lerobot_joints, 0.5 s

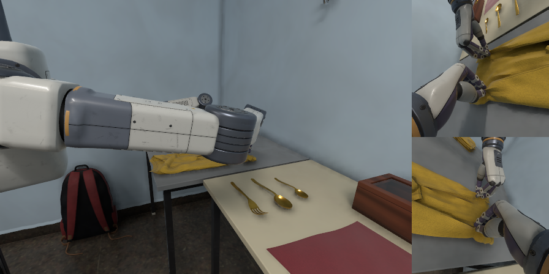R joints 78 21 -85 59 99 -44 -28, 708 -37 813, 6 10 -99, 55 83 12, 0, tips 13 42 125, 22 49 125, 3 52 126, -13 47 122, -28 49 109. L joints 66 9 -38 38 74 -70 -69, 741 81 813, 17 -7 -98, -24 97 -11, 0, tips 13 -38 125, 21 -50 126, 4 -50 126, -12 -47 122, -27 -49 110. Torso joints 598. Camera 144 -613 1142, 54 78 -31, 82 -57 0
{"right_j1.pos": 77.5, "right_j2.pos": 21.2, "right_j3.pos": -85.2, "right_j4.pos": 58.7, "right_j5.pos": 99.0, "right_j6.pos": -43.7, "right_j7.pos": -27.7, "right_grip.pos": 0, "right_thumb_x.pos": 12.7, "right_thumb_y.pos": 41.7, "right_thumb_z.pos": 125.0, "right_index_x.pos": 22.3, "right_index_y.pos": 48.7, "right_index_z.pos": 125.2, "right_middle_x.pos": 3.5, "right_middle_y.pos": 52.4, "right_middle_z.pos": 126.5, "right_ring_x.pos": -12.6, "right_ring_y.pos": 46.9, "right_ring_z.pos": 122.1, "right_little_x.pos": -27.6, "right_little_y.pos": 48.7, "right_little_z.pos": 109.4, "left_j1.pos": 66.3, "left_j2.pos": 9.3, "left_j3.pos": -38.2, "left_j4.pos": 38.0, "left_j5.pos": 74.3, "left_j6.pos": -69.6, "left_j7.pos": -68.9, "left_grip.pos": 0, "left_thumb_x.pos": 13.3, "left_thumb_y.pos": -38.3, "left_thumb_z.pos": 124.7, "left_index_x.pos": 20.9, "left_index_y.pos": -50.0, "left_index_z.pos": 125.5, "left_middle_x.pos": 3.5, "left_middle_y.pos": -49.7, "left_middle_z.pos": 125.8, "left_ring_x.pos": -12.4, "left_ring_y.pos": -46.9, "left_ring_z.pos": 121.9, "left_little_x.pos": -27.2, "left_little_y.pos": -49.0, "left_little_z.pos": 109.6, "t1.pos": 598.1}

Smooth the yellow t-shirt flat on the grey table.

{"right_j1.pos": 70.6, "right_j2.pos": 23.0, "right_j3.pos": -77.1, "right_j4.pos": 59.9, "right_j5.pos": 104.7, "right_j6.pos": -37.4, "right_j7.pos": -40.9, "right_grip.pos": 0, "right_thumb_x.pos": 19.0, "right_thumb_y.pos": 74.5, "right_thumb_z.pos": 109.0, "right_index_x.pos": 18.5, "right_index_y.pos": 31.5, "right_index_z.pos": 117.0, "right_middle_x.pos": 4.7, "right_middle_y.pos": 41.0, "right_middle_z.pos": 120.8, "right_ring_x.pos": -12.6, "right_ring_y.pos": 46.8, "right_ring_z.pos": 122.1, "right_little_x.pos": -27.5, "right_little_y.pos": 49.6, "right_little_z.pos": 109.3, "left_j1.pos": 63.6, "left_j2.pos": 8.8, "left_j3.pos": -32.4, "left_j4.pos": 36.0, "left_j5.pos": 80.8, "left_j6.pos": -68.7, "left_j7.pos": -75.5, "left_grip.pos": 0, "left_thumb_x.pos": 18.4, "left_thumb_y.pos": -70.3, "left_thumb_z.pos": 109.3, "left_index_x.pos": 19.1, "left_index_y.pos": -31.1, "left_index_z.pos": 116.6, "left_middle_x.pos": 5.0, "left_middle_y.pos": -40.6, "left_middle_z.pos": 120.8, "left_ring_x.pos": -12.4, "left_ring_y.pos": -47.6, "left_ring_z.pos": 121.8, "left_little_x.pos": -27.1, "left_little_y.pos": -49.3, "left_little_z.pos": 109.6, "t1.pos": 598.1}
